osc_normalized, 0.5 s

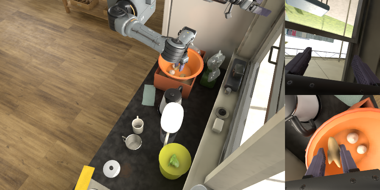R 356 -40 287, 0 0 -100, -89 45 0, 36. L 670 25 795, 86 40 -32, -43 90 0, 94. Camera 574 -997 1326, -26 50 -82, 89 46 0

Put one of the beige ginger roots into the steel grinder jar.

[-0.080, -0.750, -0.001, 0.000, 0.000, 0.000, 0.45, 0.000, 0.000, 0.000, 0.000, 0.000, 0.000, -1.00]
